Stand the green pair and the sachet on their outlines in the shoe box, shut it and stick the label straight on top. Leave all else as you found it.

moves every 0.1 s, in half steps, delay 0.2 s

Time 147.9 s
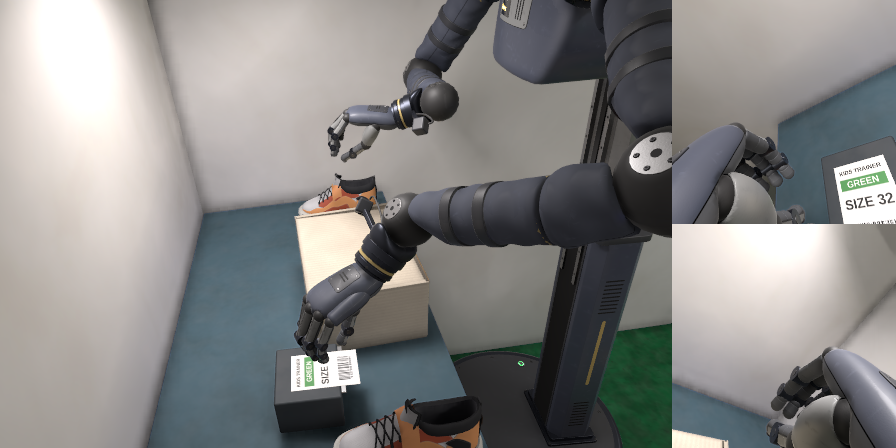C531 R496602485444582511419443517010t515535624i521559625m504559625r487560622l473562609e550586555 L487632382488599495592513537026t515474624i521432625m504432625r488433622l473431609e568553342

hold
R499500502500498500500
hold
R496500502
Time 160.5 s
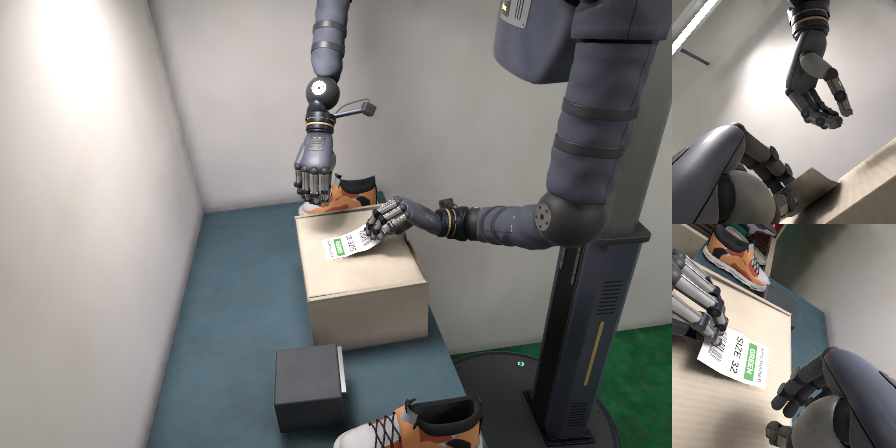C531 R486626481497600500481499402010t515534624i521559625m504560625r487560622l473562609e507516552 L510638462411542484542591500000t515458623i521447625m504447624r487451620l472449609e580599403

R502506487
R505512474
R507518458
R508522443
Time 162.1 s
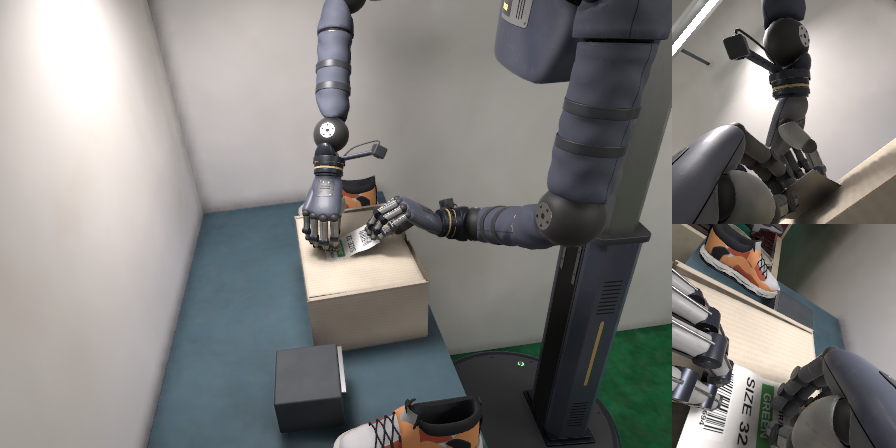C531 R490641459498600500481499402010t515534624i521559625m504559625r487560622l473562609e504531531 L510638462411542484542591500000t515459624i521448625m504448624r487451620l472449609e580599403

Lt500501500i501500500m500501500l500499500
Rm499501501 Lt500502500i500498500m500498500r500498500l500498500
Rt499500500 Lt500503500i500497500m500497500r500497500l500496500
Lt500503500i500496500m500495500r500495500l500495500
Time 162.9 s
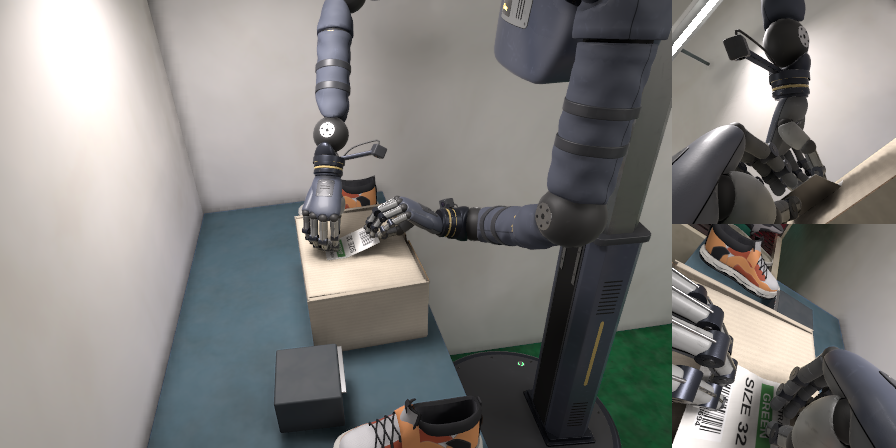C531 R490641459498600500481499402010t515534624i521559625m504559625r487560622l473562609e504531531 L510638462411542484542591500012t515468624i521440625m504440624r487442621l472439609e580599403

hold
Ri499501501 L500500500t500501500i500499500l500499500
Rm501501501 L503500500
L504500501t500499500
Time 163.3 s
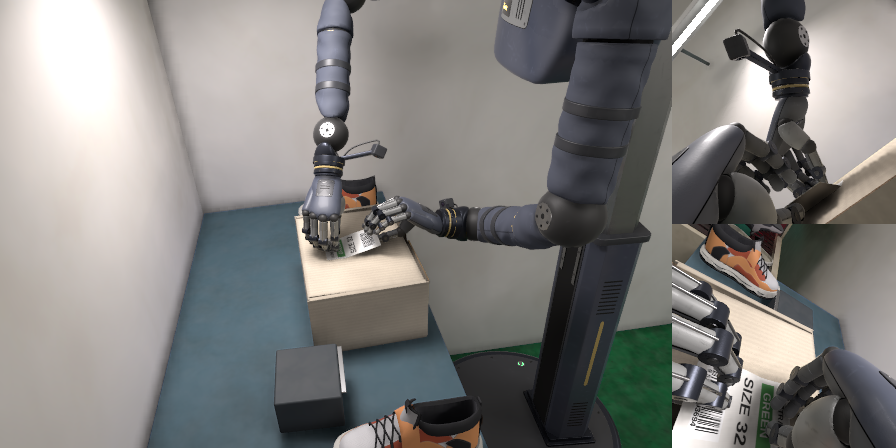C531 R490641459498600500481499402010t515534624i521559625m504559625r487560622l473562609e504531531 L510638462411542484542591500020t515472624i521438625m504438625r487437621l473435609e580599403

Ri500502500 L507498500t500498500
Rt499501500i500503500 L509498502t500497500
L510498503
L510498503t499497500
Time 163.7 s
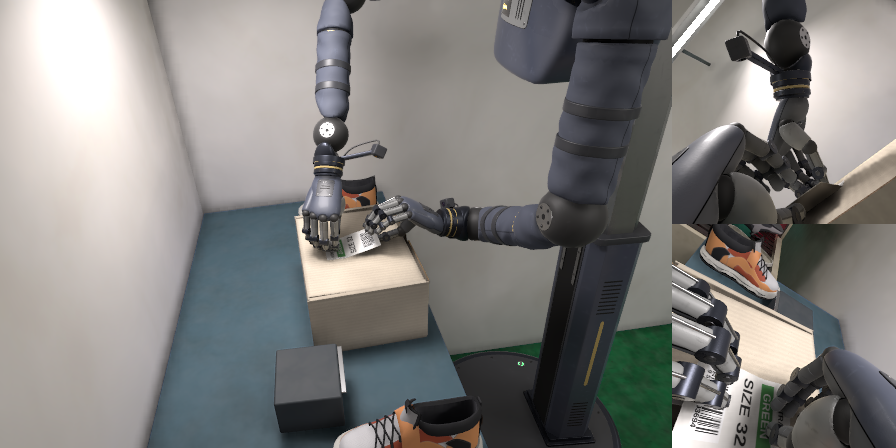C531 R490641459499600499481499402011t515534624i521559625m505559625r487560622l473562609e504531531 L510637462411542484542591500019t516472625i521437625m504438625r487437621l473435609e581599403

Rm499500500 L510498503t499497499
L510500503
L507500500
L500500500
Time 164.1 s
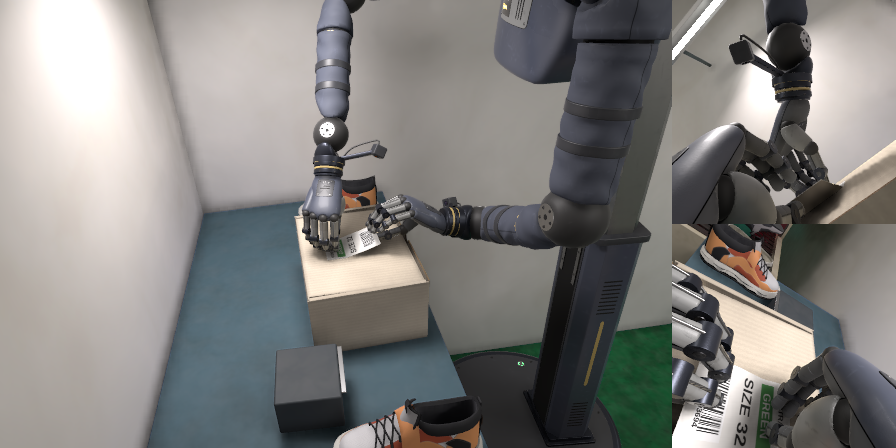C531 R490641459498600500481499402011t515534624i521560625m504559625r487560622l473562609e504531531 L512637462411542484542591500017t515469624i521437625m504438625r487437621l473435609e581599402

R499516502500500500500 L498500499t500501500
L500500500
Ri501500500
hold
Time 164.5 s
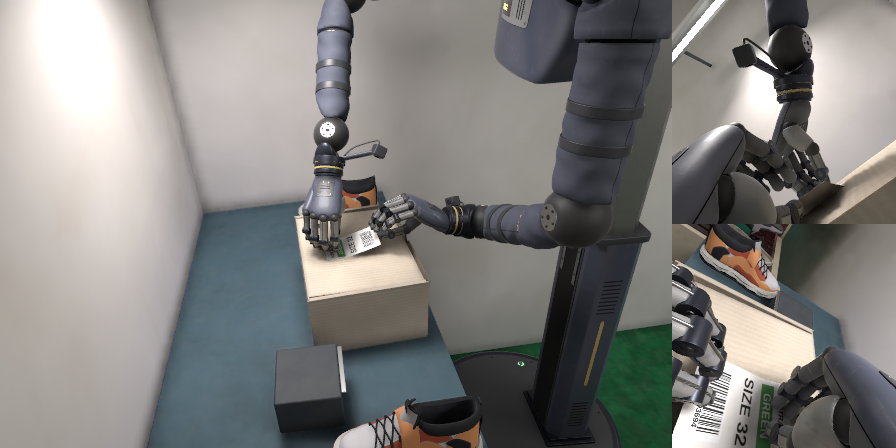C531 R490641459498600500481499402011t515534624i521560625m504559625r487560622l473562609e504531531 L513637463411542484542591500017t515469624i521437625m504438625r487437621l473435609e582599402

Rt499501500
Ri500500501
Rm500501501
Ri500500501
R499516504
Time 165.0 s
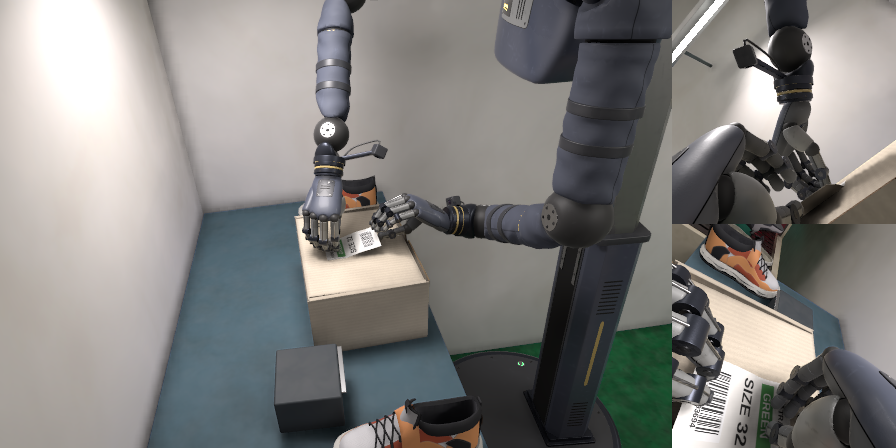C531 R490641459498600500481500402010t515534624i521560625m504559625r487560622l473562609e504531531 L514637463411542484542591500017t515469624i521437625m504438625r487437621l473435609e582599402

Rm500501500
Ri500501500 L496502499
hold
hold
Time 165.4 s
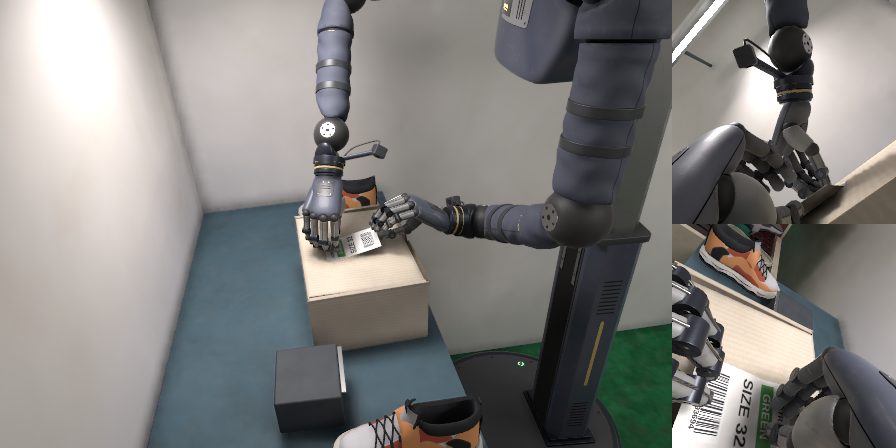C531 R490641459498600499481499402011t515534625i521559626m504559625r487560622l473562609e504531531 L513637463411542484542591500017t515469624i521437625m504438625r487437621l473435609e582599402

Ri500501500m500499500
Rt500502500
hold
hold
L500500500
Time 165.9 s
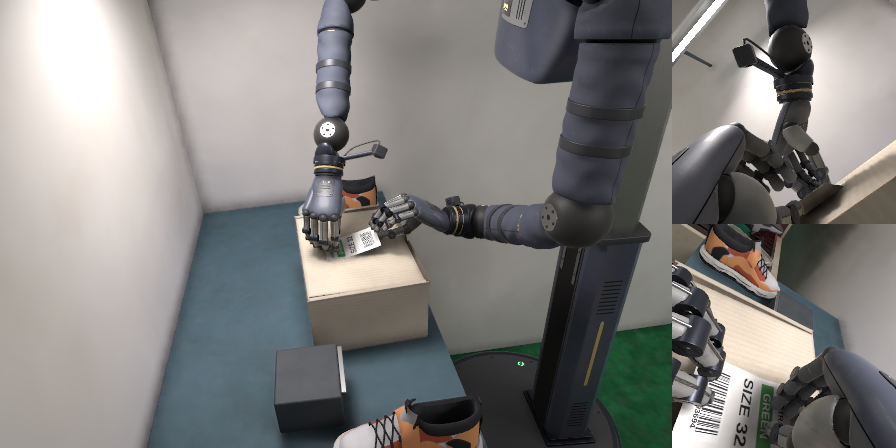C531 R490641459498600500481499402010t515534625i521560626m504559625r487560622l473562609e504531531 L513637463411542484542591500017t515469624i521437625m504438625r487437621l473435609e582599402

Rt500502499
L501502498
Ri499500500m501500500 L503502500
L503500500
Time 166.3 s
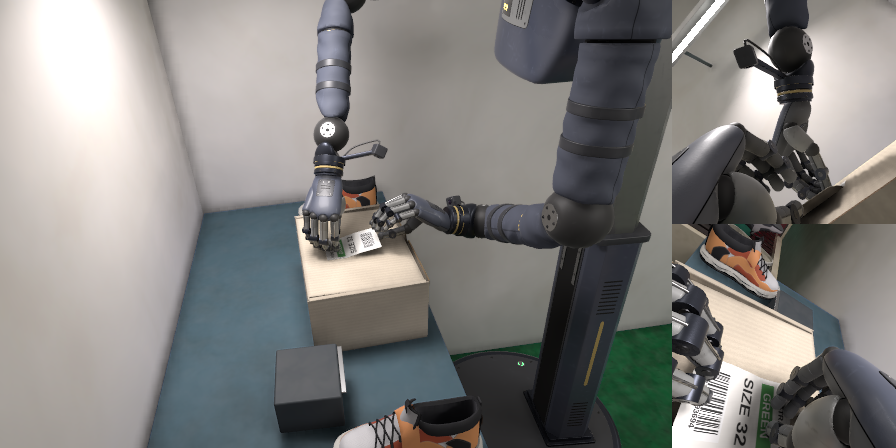C531 R490641459498600500481499402010t515534624i521559625m504559625r487560622l473562609e504531531 L514637463411542484542591500017t515469624i521437625m504438625r487437621l473435609e582599402

L502500501
Rm500501500 L502500501
L503500500
L503500500
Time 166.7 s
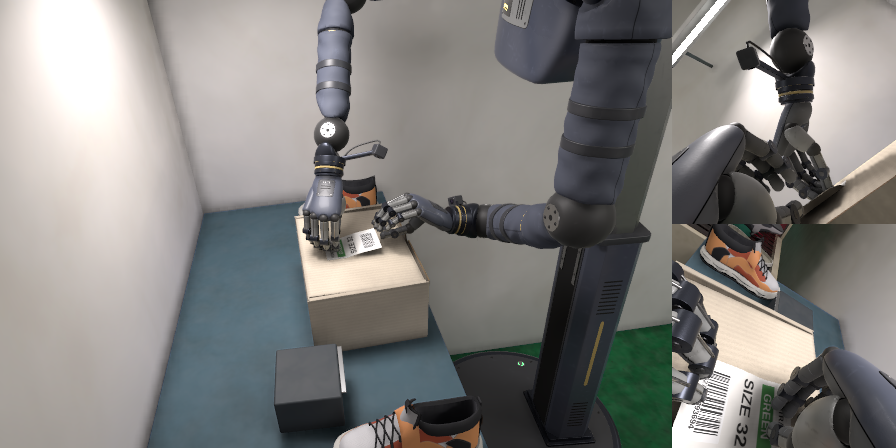C531 R490641459498600499481499402010t514534624i521559625m505559625r487560622l473562609e504531531 L515637463411542484542591500017t515469624i521437625m504438625r487437621l473435609e583599402

hold
hold
hold
Ri501500500 L507496500
Rt501503500 L517490501500500497500
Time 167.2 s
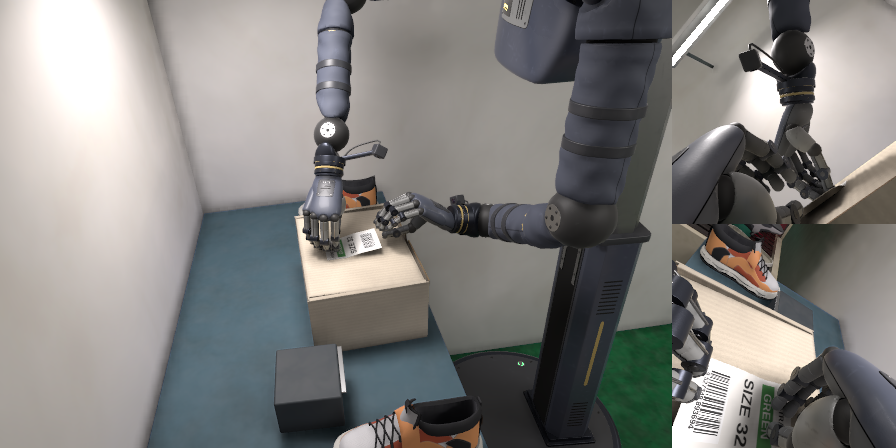C531 R490641459498600499481499402011t514534624i521559625m505559625r487560622l473562609e504531531 L516636463411542484542591500017t515469624i521437625m504438625r487437621l473435609e583599402

Rt501503500 L534482495498502493500e515496474
L547476491497504488500e521494459
L553482480495504481500
R500514503 L553492473492504474500
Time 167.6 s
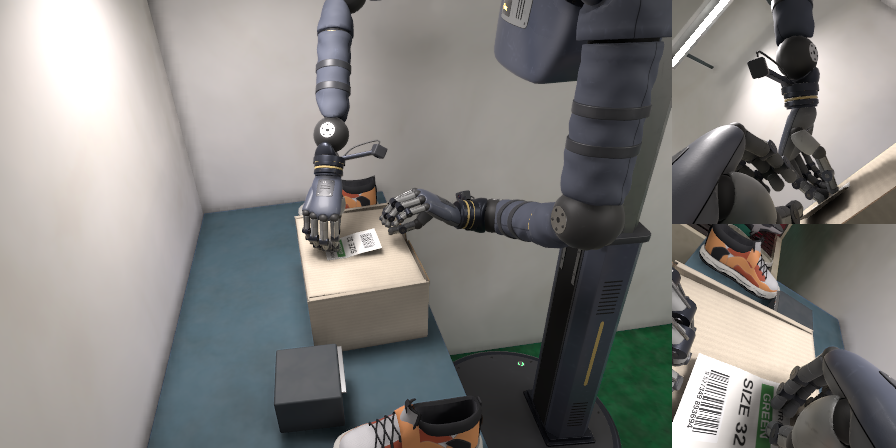C531 R490641459498600499481499402010t515535624i522560625m505559625r487560622l473562609e504531531 L520634463412544484545590499017t515469624i521437625m504438625r487437621l473435609e585598399

R499502502i499499500 L552496472491506473500
R502490501 L550496478491506476500t500505500i500495500m500495500r500495500l500495500
R510476503t500500499 L536498485495504481500t500511500i500489500m500488500r500489500l500489500
R524470505t500498500 L522500491495502486500r500489500l500489500
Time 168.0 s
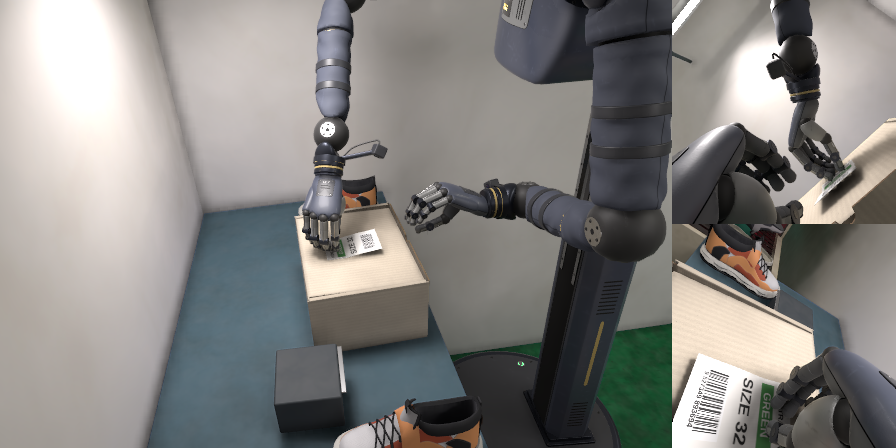C531 R490641459498600500481500402008t515536624i521559625m505559625r487560622l473562609e504530531 L535632457422560484562578492017t515469624i521437625m504437625r487437621l473435609e595595385

R538482506e498480509 L511500496t500507500
R544496508e500490507 Lr500498500
R532510507
R516518502
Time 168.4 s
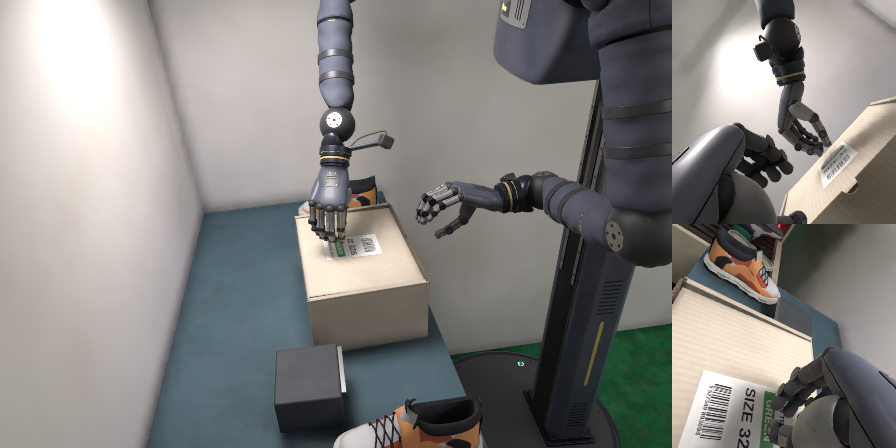C531 R496636460498600500481499402009t515535624i521559625m505559625r487560622l473562609e503526534 L539632455427566484568573488039t515480624i521426625m504426625r487425621l473423609e596594383

R507522500
R500522500
R500520500
R500514500
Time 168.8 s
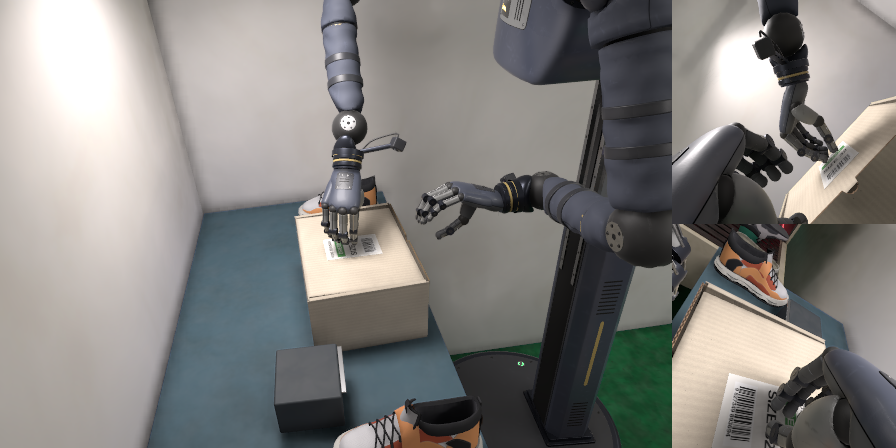C531 R499640461498600500481499402010t515535624i521559625m505559625r487560622l473562609e504530534 L539632455427566484568573489040t515481624i521426625m504426625r487425621l473423609e596594383

hold
Ri501501500m499500500
R500496500
R503484502t499500500
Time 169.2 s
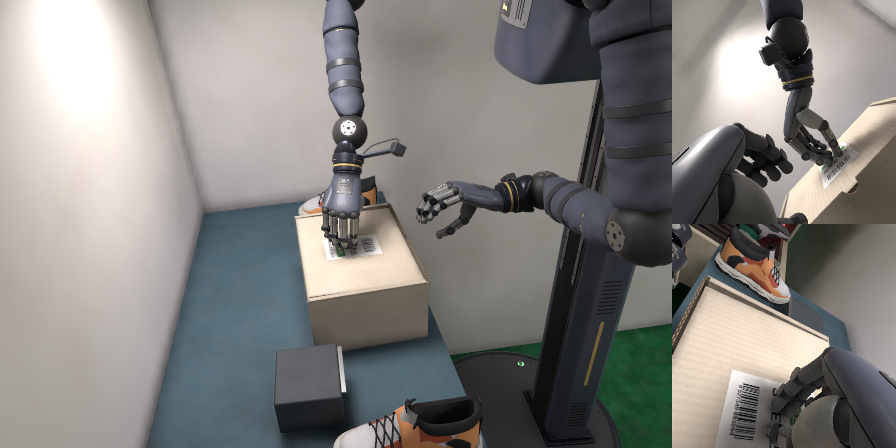C531 R499642461498600500481499402010t515534624i521558625m504559625r487560622l473562609e504531534 L539632455426566484568573489040t515481624i521426625m504426625r487425621l473423609e596594383

R510476503
R524474505 L502500501
R536484505e501492516
R542496507e504510521
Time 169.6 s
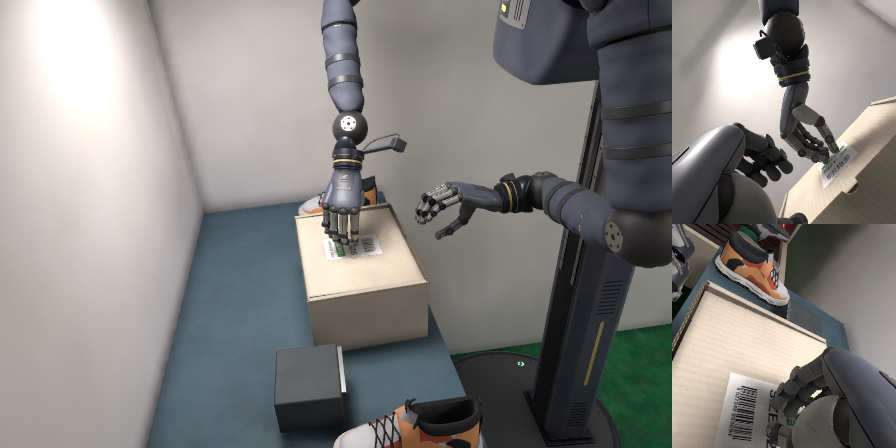C531 R501638461498600500481499402010t515535624i522559625m504559625r487560622l473562609e504527535 L539632455427566484568573489040t515481624i521426625m504426625r487425621l473423609e596594383

R534510505
R516518502
R506522499
R500522500
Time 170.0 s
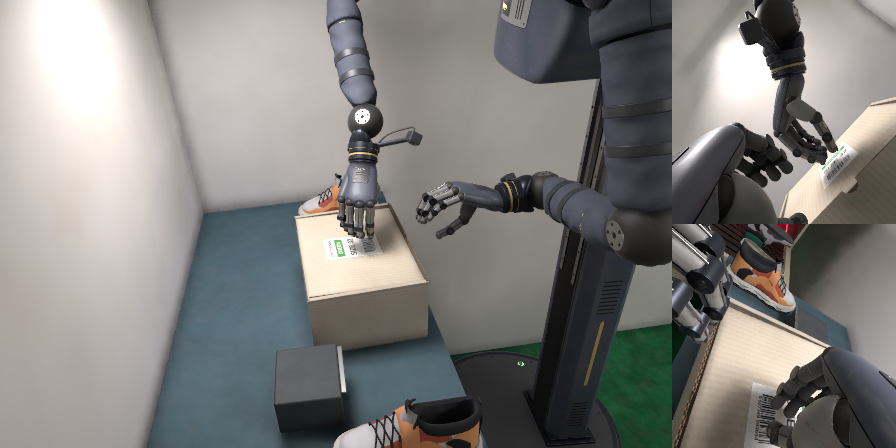C531 R509638463498600500481499402010t515535624i522559625m504559625r487560622l473562609e505530538 L539632456427566484568573489040t515481624i521426625m504426625r487425621l473423609e596594383

R500518500
R500514500
R500508500i499500500
hold
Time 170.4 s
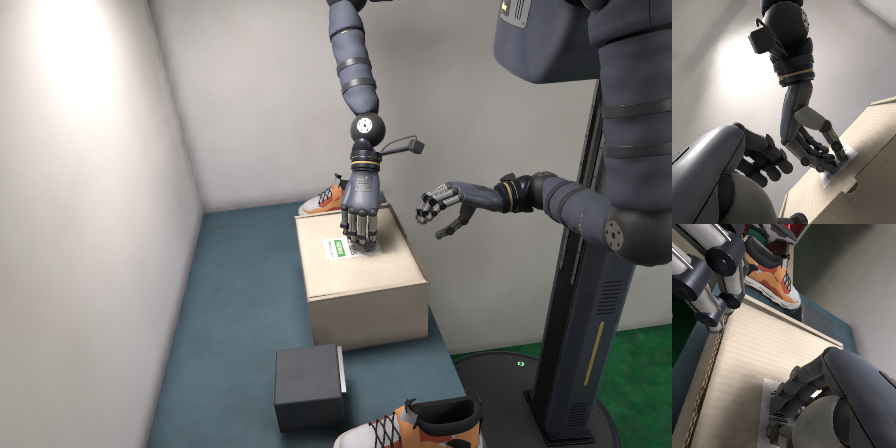C531 R509642462498600500481499402010t515534624i522559625m504559625r487560622l473562609e505533538 L539632455427566484568573489040t515481624i521426625m504426625r487425621l473423609e596594383

Rt501500500m501500500
hold
hold
hold
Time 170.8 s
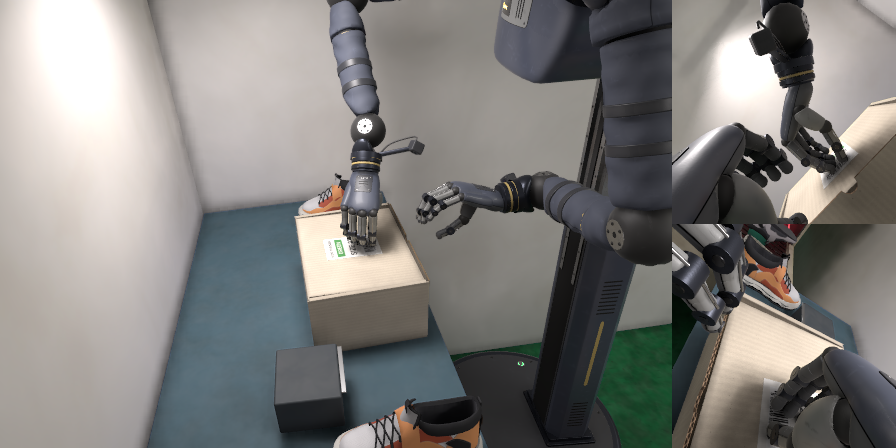C531 R509642462498600500481499402010t514534624i521559625m504559625r487560622l473562609e505533537 L539632455426566484568573489040t515481624i521426625m504426625r487425621l473423609e596594383

Rt501500501
hold
Ri501501501 L501500498
Rt501500500
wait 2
Ri500501500
Rt500501500
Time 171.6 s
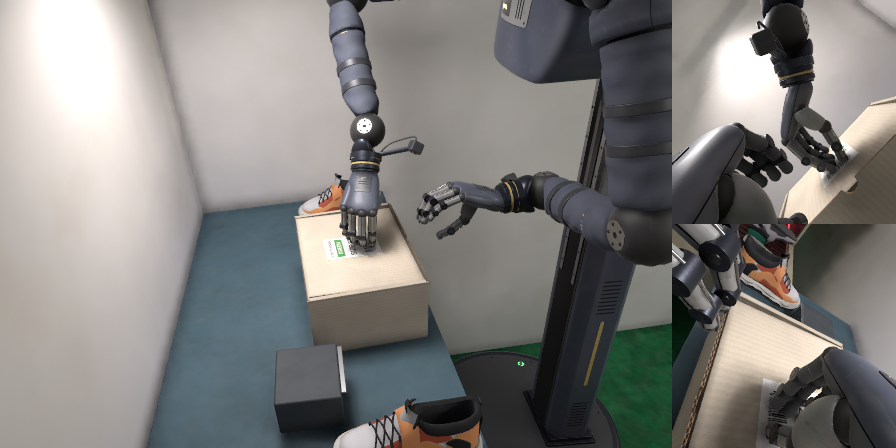C531 R509642462498600500481499402010t515534625i521559626m505559625r487560622l473562609e505533537 L539632455427566484568573489040t515481624i521426625m504426625r487425621l473423609e596594383

R502504501
R502498501
R502484501i499500499
R502468501
R506452505
R516444509t500495500i500504501m499504501r500504500l500504500
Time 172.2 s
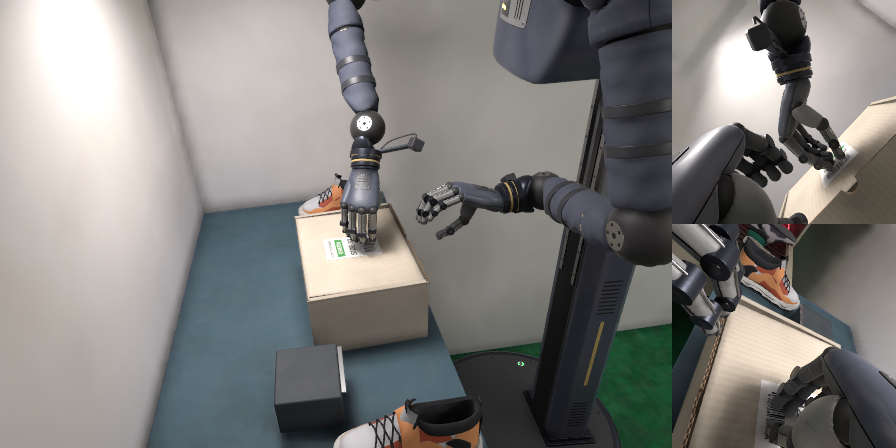C531 R509638463498600500481499402010t515535625i521559625m505559625r487560622l473562609e505530538 L539632455427566484568573489040t515481624i521426625m504426625r487425621l473423609e596594383

R526440515t500487500i501513501m499513500r501509500l500510500
R536440522t500479500i501520501m500520500r501515500l498519500
R541440526t500475500i500524500m500523500r500520500l498524499
R543440525t500476500i500523500m500519501r500524500l499522497
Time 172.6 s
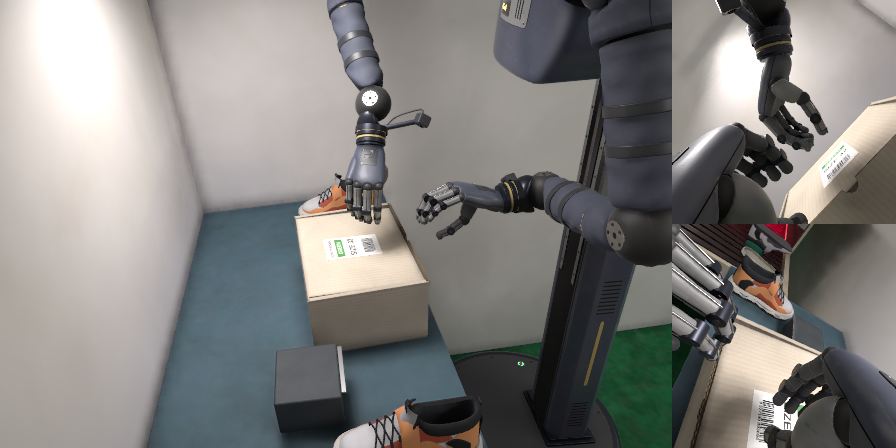C531 R513627465498600500481499402026t515527625i521568626m504568625r488566622l473569609e504521541 L539632455427566484568573489040t515481624i521426625m504426625r487425621l473423609e596594383

R543442525m500515500r500519500l501513497
R537450523i500507499
R528464516r500504499l501502500
R517476511e508490519
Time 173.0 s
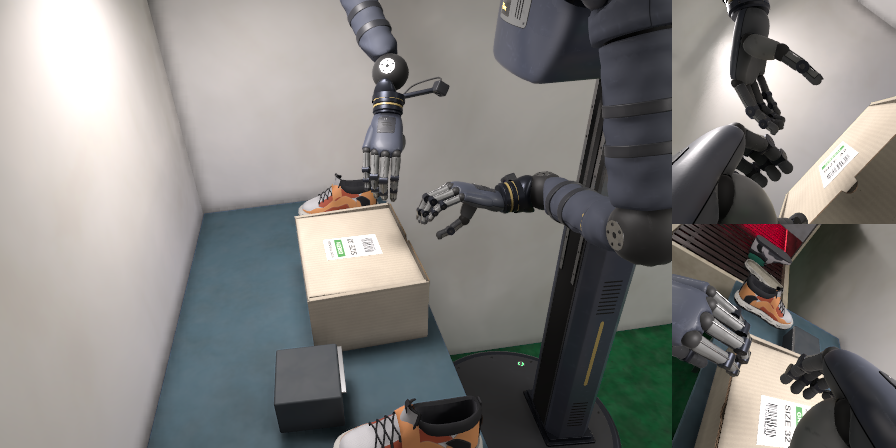C531 R523613471498600499481499402079t515499625i521594626m504593626r488593622l472594607e506509549 L539632455427566484568573489040t515481624i521426625m504426625r487425621l473423609e596594383

R508488506l500501500e506500515
Re502500504
hold
L500500500
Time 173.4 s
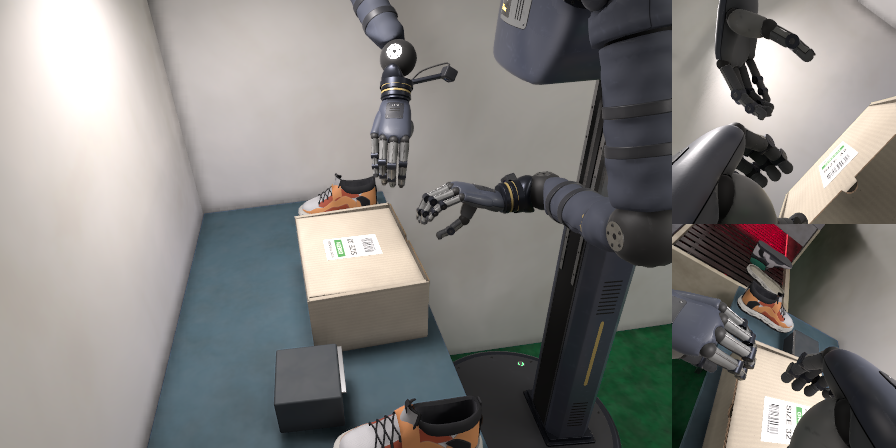C531 R526609473498600500481499402081t515499625i521594625m504594626r488594621l472596607e507507552 L539632455427566484568573489040t515481624i521426625m504426625r487425621l473423609e596594383

hold
hold
hold
hold
hold
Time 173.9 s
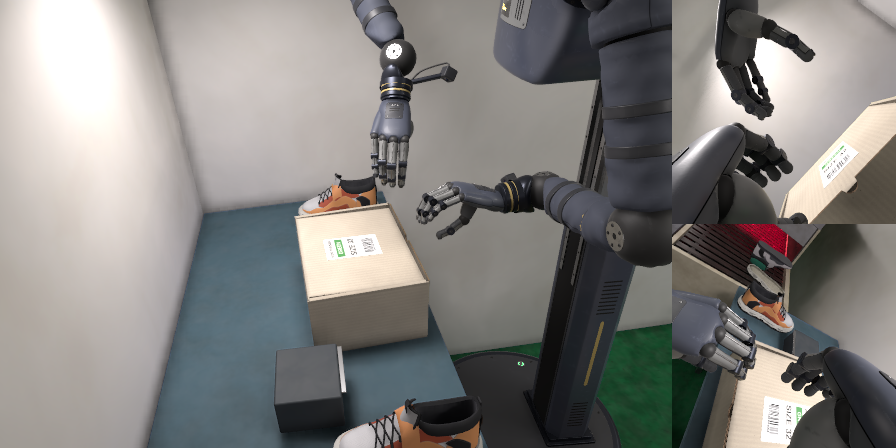C531 R526609473498600500481499402081t515499625i521594625m504594626r488595621l472596607e507507552 L539632455427566484568573489040t515481624i521426625m504426625r487425621l473423609e596594383

hold
hold
hold
hold
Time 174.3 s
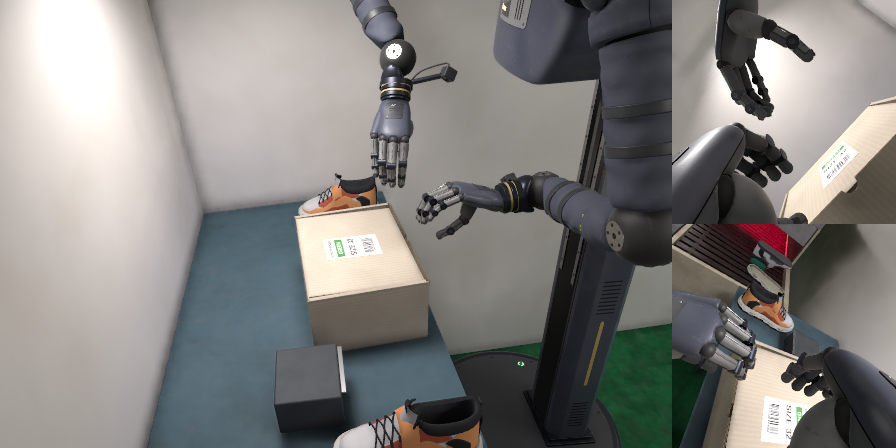C531 R526609473498600500481499402081t515499625i521594625m504594626r488595621l472596607e507507552 L539632455427566484568573489040t515481624i521426625m504426625r487425621l473423609e596594383

hold
hold
hold
hold
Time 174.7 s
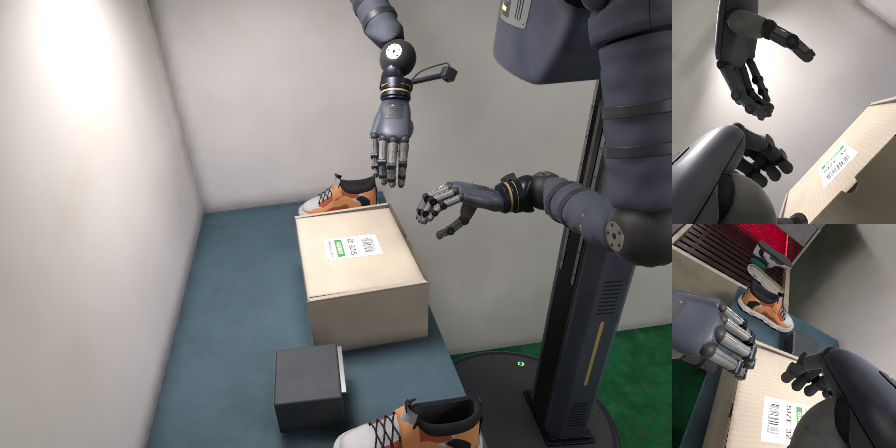C531 R526609473498600500481499402081t515499625i521594625m504594626r488595621l472596607e507507552 L539632455427566484568573489040t515481624i521426625m504426625r487425621l473423609e596594383

done
